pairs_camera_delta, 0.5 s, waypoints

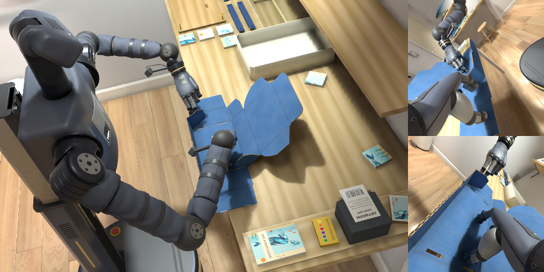R 79 62 1579, 27 60 75, -17 -74 65, 81, tips 14 0 124, 22 96 126, 7 96 125, -10 41 64, -21 39 58. L -47 -112 1718, 34 66 67, -29 -60 74, 60, tips 15 -9 125, 23 -84 126, 6 -84 125, -10 -40 66, -22 -39 60. Base. Camera 2030, -13 -65 -75

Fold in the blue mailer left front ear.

R: position x=+2 y=+11 z=+7 rotation rx=-0.7 ry=-0.2 rz=+0.3 grip=+2 thumb thumb_x=+2 thumb_y=-2 thumb_z=+0 index index_x=+1 index_y=+0 index_z=+0 middle middle_x=+0 middle_y=+0 middle_z=+0 ring ring_x=+0 ring_y=+0 ring_z=+0 little little_x=+1 little_y=+0 little_z=-1 | L: position x=+23 y=+44 z=-43 rotation rx=-1.1 ry=-4.1 rz=+3.9 grip=+1 thumb thumb_x=+0 thumb_y=+0 thumb_z=+0 index index_x=+0 index_y=+0 index_z=+0 middle middle_x=+0 middle_y=-2 middle_z=+0 ring ring_x=+0 ring_y=+0 ring_z=-1 little little_x=+0 little_y=+0 little_z=+0 | base forward=+0 left=+0 turn_left=+0.0
